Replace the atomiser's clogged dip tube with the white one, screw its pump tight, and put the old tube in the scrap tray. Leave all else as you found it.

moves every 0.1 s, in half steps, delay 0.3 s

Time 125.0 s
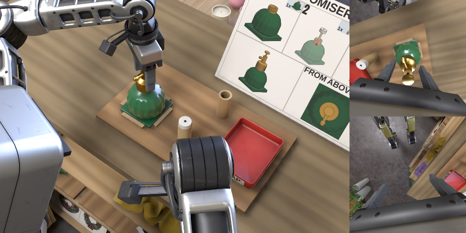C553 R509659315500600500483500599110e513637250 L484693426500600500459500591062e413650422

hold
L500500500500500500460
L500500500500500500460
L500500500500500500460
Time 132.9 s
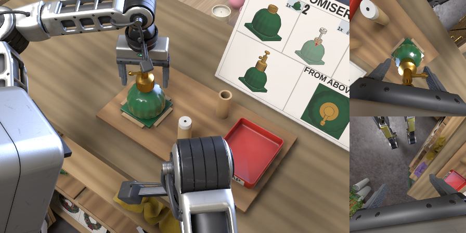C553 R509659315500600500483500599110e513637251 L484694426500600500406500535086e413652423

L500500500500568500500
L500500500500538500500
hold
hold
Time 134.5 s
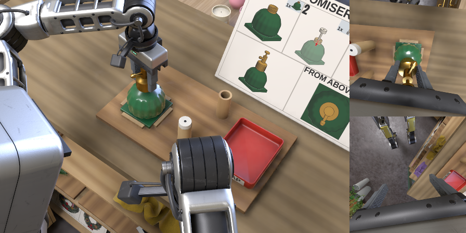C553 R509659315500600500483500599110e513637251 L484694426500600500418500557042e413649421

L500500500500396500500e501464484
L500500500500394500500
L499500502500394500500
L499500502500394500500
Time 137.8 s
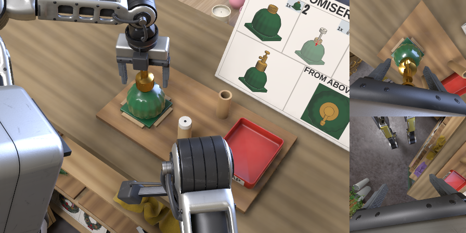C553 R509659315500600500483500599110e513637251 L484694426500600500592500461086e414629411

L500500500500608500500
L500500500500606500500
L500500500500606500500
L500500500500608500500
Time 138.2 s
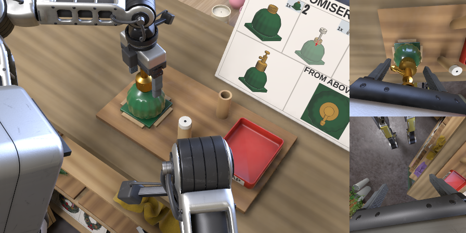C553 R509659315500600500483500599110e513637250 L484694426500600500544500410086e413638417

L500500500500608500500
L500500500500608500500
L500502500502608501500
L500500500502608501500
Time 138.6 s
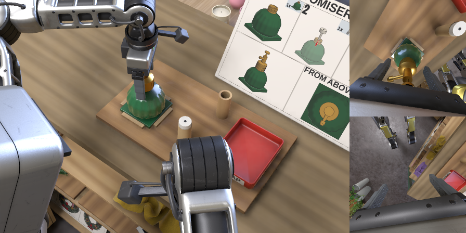C553 R509659315500600500483500599110e513637250 L484694426500600500456500410086e413646420

L500500500500604500500
L500500500500588500500e500500500
L500502500499568502500
L498500499499540502500
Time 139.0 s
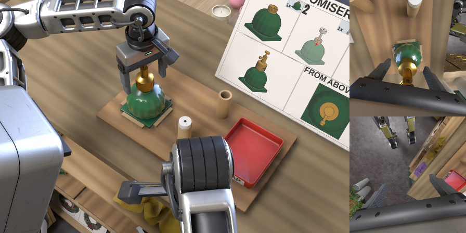C553 R509659315500600500483500599110e513637250 L485694426501600500408501461086e413652423

hold
hold
L500500500500500500460
L500500500500500500460
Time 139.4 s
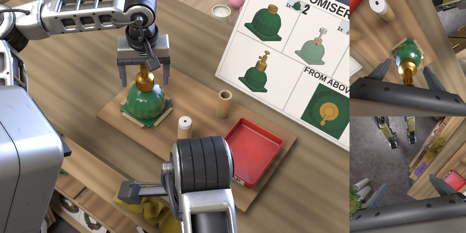C553 R509659315500600500483500599110e513637250 L484694426500600500400500493086e413652423

L500500500500498500460
L500500500500498500460
L500500500500500500460
L500500500500500500490
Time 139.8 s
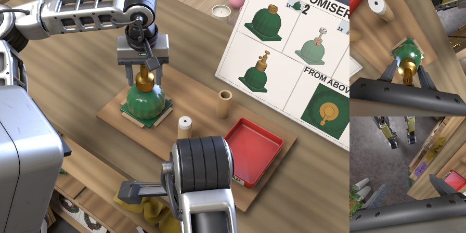C553 R509659315500600500483500599110e513637251 L484694426500600500400500492045e413652423

L500500500500496500490
L500500500500474500490
L500500500500448500500e498478492
L500500500500422500500
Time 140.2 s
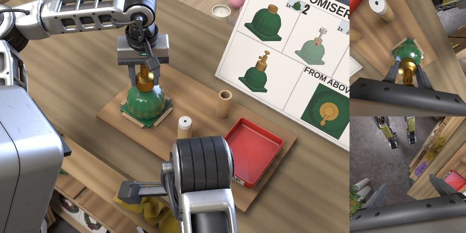C553 R509659315500600500483500599110e513637251 L484694426500600500400500491042e413652423

L500500500500404500500
L500500500500396500500
L500500500500394500500
L500500500500396500500
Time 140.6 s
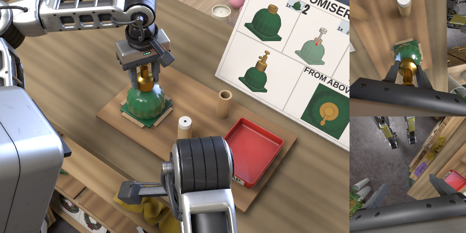C553 R509659315500600500483500599110e513637251 L484694426500600500426500433042e413646421

L500500500500396500500
L500500500500394500500
L500500500500394500500
L500500500500396500500
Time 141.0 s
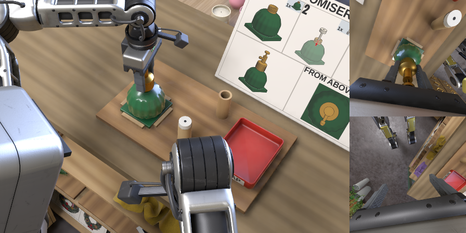C553 R509659315500600500483500599110e513637251 L484694426500600500486500401042e413639417

L500500500500396500500
L500500500500396500500
L498500499500396500500
L500500500500394500500e516456467
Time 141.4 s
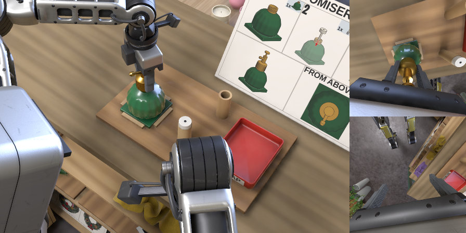C553 R509659315500600500483500599110e513637251 L484693426500600500569500427042e414632413

L500500500499394502500e515468476
L501500498500396500500e506486490
L501500498500396500500e502494497
L501500498500396500500e501502503
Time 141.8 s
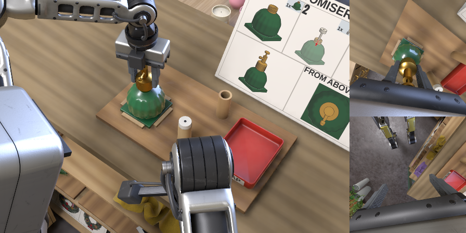C553 R509659315500600500483500599110e513637251 L484693426500600500600500498042e416624407

L500500500500396500500e498504503
L500500500500394500500e502496497
L501500498500398500500e502496497
L501500498500412500500
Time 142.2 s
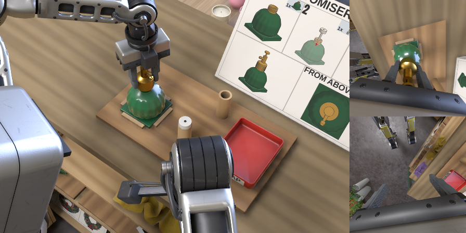C553 R509659315500600500483500599110e513637251 L484693426500600500578500562042e416623407

L501500498500432500500e506488490
L501500498500460500500
L500500500500484500540
L500500500500496500540
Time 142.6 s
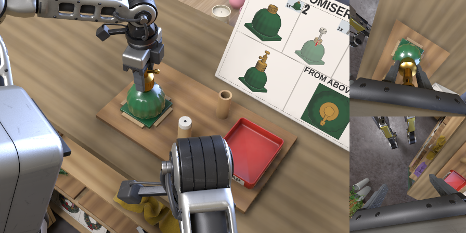C553 R509659315500600500483500599110e513637251 L484693426500600500523500597042e417621405

L500500500500500500534
hold
hold
hold
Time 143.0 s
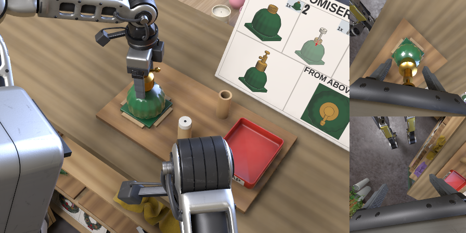C553 R509659315500600500483500599110e513637251 L484693426500600500516500599086e418621405

L500500500500526500500
L500500500500554500500
L500500500500580500500
L502500501500596500500
L500500500500602500500
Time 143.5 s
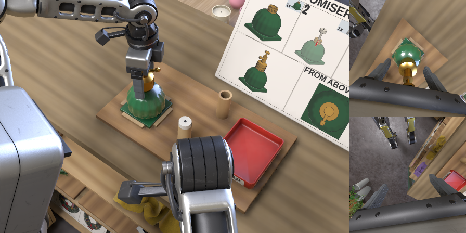C553 R509659315500600500483500599110e513637251 L484693426500600500529500596086e416623407

L500500500500604500500
L500500500500604500500
L500500500500604500500
L500500500500604500500
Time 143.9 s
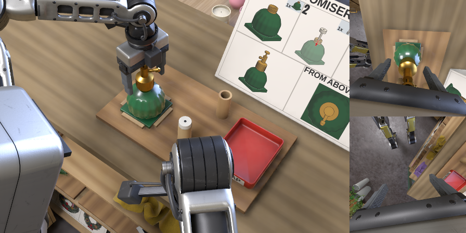C553 R509659315500600500483500599110e513637251 L484693426500600500585500553086e414631412

L500500500500604500500
L500502500500602500500
L500502500500602500500
L500500500500604500500
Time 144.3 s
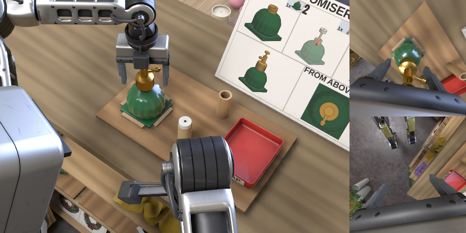C553 R509659315500600500483500599110e513637251 L484693426500600500594500467086e413639417

L500500500500604500500
L500500500500604500500
L500500500500604500500
L500500500500604500500
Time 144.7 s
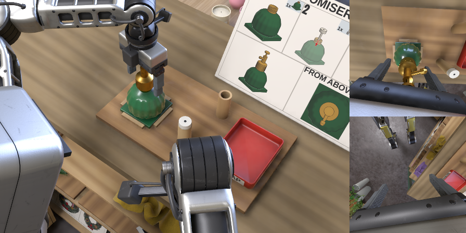C553 R509659315500600500483500599110e513637251 L484693426500600500544500410086e413646420

L500500500500604500500e504512505
L500500500500604500500e502502501
L500500500500604500500e502502501
L500500500500604500500e499492497
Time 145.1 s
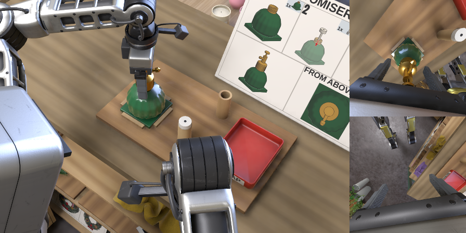C553 R509659315500600500483500599110e513637251 L484693426500600500467500406086e414651422

L500500500500604500500
L500500500500604500500e500500500
L500500500500604500500e498498499
L500500500500604500500
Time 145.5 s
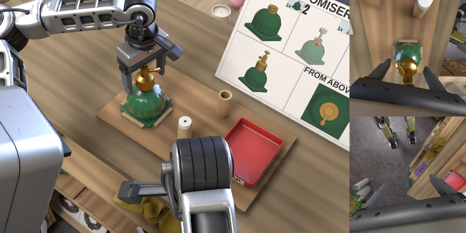C553 R509659315500600500483500599110e513637251 L484693426500600500414500448086e414651422

L500500500500604500500e500500500
L500500500500604500500e498496499
L498500499500602500500
L500500500500586500500
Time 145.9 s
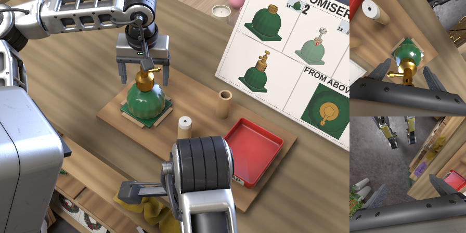C553 R509659315500600500483500599110e513637251 L484693426500600500403500525086e414651422

L502502501500566500500
L500500500500538500500
hold
hold
